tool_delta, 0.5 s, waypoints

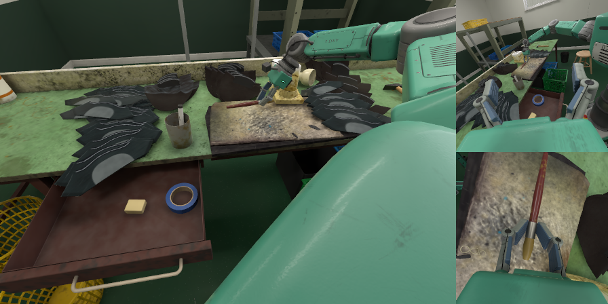R 131 399 691, -52 85 -7, -19 -3 98, 18. L -409 78 154, 82 7 57, 57 0 -82, 116. Base. Camera 625, 0 70 71, 100 0 0

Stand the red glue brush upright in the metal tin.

R594491418489454462482 L500500500500500500500
